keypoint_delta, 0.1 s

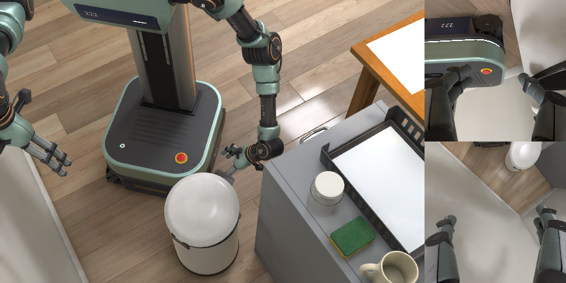R -394 850 472, 0 100 0, 97 0 -25, 126, tips 0 -75 146, 12 74 147, -12 74 147. L -18 1546 818, -64 75 16, -31 -7 -95, 76, tips 0 47 146, 12 -46 147, -12 -46 147. Camera 1890, -3 86 51, 100 4 0

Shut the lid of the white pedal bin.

R500500500500500500500500500 L500522502504505496505501505t500500500i500500500m500500500
